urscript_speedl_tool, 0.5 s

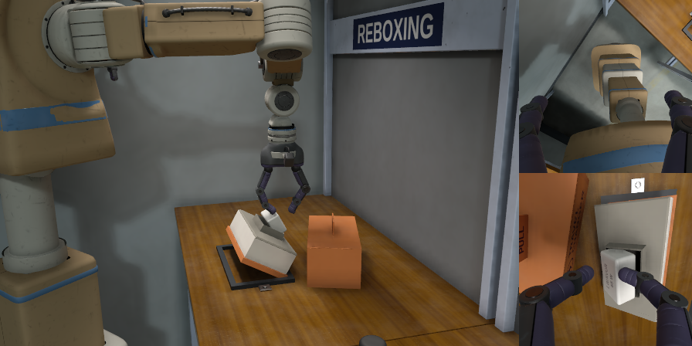R 43 323 1003, -1 100 0, -100 -1 -10, 26, tips 0 -21 144, 0 22 145. L -413 35 1230, 0 100 0, 80 0 -60, 126, tips 0 75 146, 0 -74 147. Base. Camera 459, -1 24 97, 100 2 0

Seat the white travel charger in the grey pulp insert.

speedl(in_tool([0.042, -0.186, -0.027, -0.01, 0.00, 0.38]), a=5) # right
rq_move(221) # right
set_thumb([0.000, -0.005, 0.002]) # right
set_index([0.000, 0.008, 0.004]) # right
speedl(in_tool([0.001, 0.001, 0.000, 0.00, 0.00, 0.00]), a=5) # left
rq_move(0) # left
set_thumb([0.000, 0.000, 0.000]) # left
set_index([0.000, 0.000, 0.000]) # left
set_base([0.000, 0.000, 0.000])
